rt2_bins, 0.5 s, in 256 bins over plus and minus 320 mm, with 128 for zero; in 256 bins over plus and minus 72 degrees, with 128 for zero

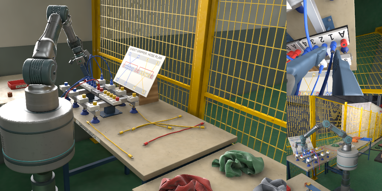R 424 553 1019, 33 -11 -94, 39 92 3, 24. Base. Camera -146 -1366 1599, 44 83 -34, 89 -46 4

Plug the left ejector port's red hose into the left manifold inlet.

0 98 130 141 126 123 130 186 128 128 128
